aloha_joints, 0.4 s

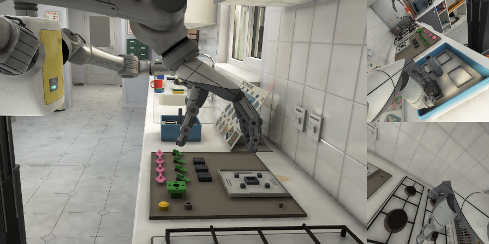R joints 66 108 -70 101 -88 48 -155, 546 -525 303, 0 0 -100, 98 -18 0, 104, tips 9 -10 133, 25 112 135, 6 113 135, -11 113 131. L joints 45 60 -33 60 103 -94 -87, 618 516 83, -6 6 -100, 0 100 6, 38, tips 14 -23 134, 25 -77 135, 7 -77 135, -11 -47 60. Torso joints 851. Base. Camera 433 -1070 479, 10 96 -25, 100 -9 3
[0.792, 1.051, -0.578, 1.040, 1.799, -1.636, -1.517, 0.37, 0.014, -0.023, 0.134, 0.025, -0.077, 0.135, 0.007, -0.077, 0.135, -0.011, -0.047, 0.060, 1.147, 1.892, -1.220, 1.765, -1.539, 0.840, -2.705, 1.00, 0.009, -0.010, 0.133, 0.025, 0.112, 0.135, 0.006, 0.113, 0.135, -0.011, 0.113, 0.131, 0.851, 0.000, 0.000, 0.000]

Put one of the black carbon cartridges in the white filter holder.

[0.738, 1.069, -0.525, 1.056, 1.848, -1.598, -1.577, 0.23, 0.016, -0.052, 0.126, 0.024, -0.065, 0.132, 0.006, -0.065, 0.131, -0.011, -0.046, 0.060, 1.147, 1.891, -1.220, 1.763, -1.539, 0.840, -2.706, 1.00, 0.009, -0.010, 0.133, 0.025, 0.112, 0.135, 0.007, 0.113, 0.135, -0.011, 0.113, 0.131, 0.851, 0.000, 0.000, -0.001]
